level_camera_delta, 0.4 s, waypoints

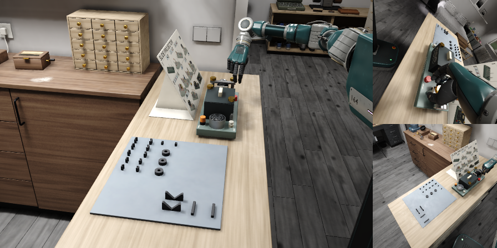R 242 567 1429, -2 100 0, -39 -1 -92, 32, tips 15 23 125, 24 70 125, 6 71 126, -10 40 65, -21 39 58. Base. Camera 695, 1 49 87, 100 -2 0

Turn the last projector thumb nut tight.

R479498524500500500500t500499500i500499500m500500500r500500500l500500501 B500500500
